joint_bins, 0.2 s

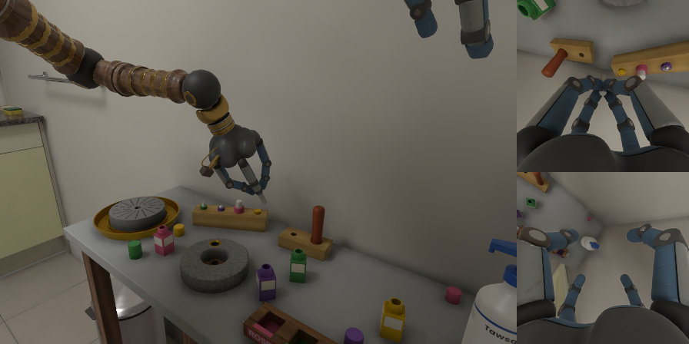R joints -59 99 74 130 -79 -86 5, 643 -269 521, 50 -2 -87, 18 -98 13, 120, tips 0 -70 179, 70 0 179, 0 70 179, -70 0 179. L joints 60 67 -110 125 34 -77 54, 629 185 157, 47 -5 -88, -83 34 -45, 7, tips 0 14 178, 13 0 179, 0 -13 179, -13 0 178. Torso joints 557. Camera 213 -442 469, 53 78 -34, 83 -56 1

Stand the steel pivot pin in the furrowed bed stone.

128 128 128 128 128 128 128 156 128 128 128 128 128 128 128 128 128 128 128 128 154 131 108 149 101 130 132 0 128 128 128 128 128 128 128 128 128 128 128 128 128
